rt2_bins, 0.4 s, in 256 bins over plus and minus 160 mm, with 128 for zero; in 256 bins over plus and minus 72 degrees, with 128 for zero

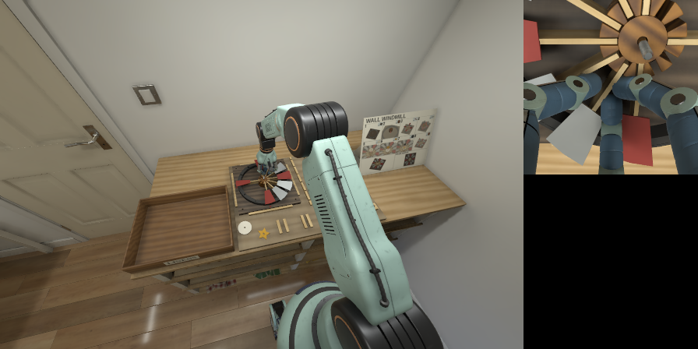R 605 52 897, 1 -1 -100, 50 87 0, 9, tips 0 -17 146, 9 5 147, -8 6 147. Base. Head -12 50. Camera 44 194 1562, 63 -13 -77, -21 -98 0

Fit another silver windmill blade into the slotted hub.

0 128 128 146 128 128 128 228 128 128 128 126 127 127 128 127 127 128 128 128 128 128
